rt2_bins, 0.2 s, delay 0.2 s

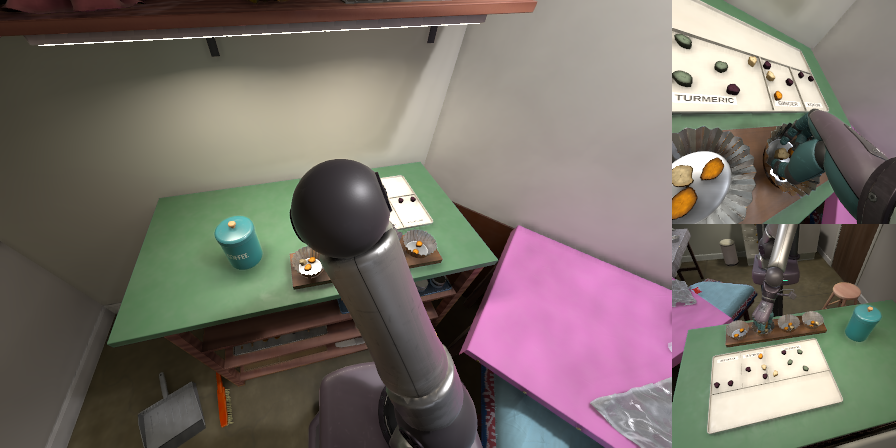R 503 -12 32, 0 0 -100, 86 -51 0, 14, tips 15 26 124, 15 68 125, 7 43 73, -10 40 65, -22 40 57. Base. Camera 21 151 691, 67 -3 -74, -5 -100 0

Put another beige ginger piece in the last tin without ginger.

0 128 128 138 128 128 128 218 128 128 128 128 128 128 128 128 128 128 128 128 128 128 128 128 128 128
